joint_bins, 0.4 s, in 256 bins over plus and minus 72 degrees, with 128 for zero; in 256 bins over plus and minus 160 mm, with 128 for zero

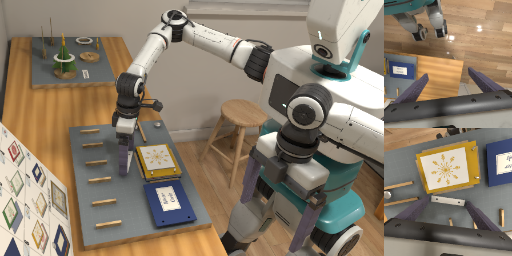R joints 108 63 -122 104 -86 72 -107, 439 -350 40, 0 0 -100, 58 81 0, 120. L joints 121 44 -97 108 -64 97 -116, 400 183 260, 0 0 -100, 0 100 0, 128. Torso joints 328. Base. Camera 872 478 792, -53 -65 -55, -82 56 12

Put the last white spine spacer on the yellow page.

127 128 128 128 128 127 128 204 128 128 128 128 128 128 128 255 128 128 128 128
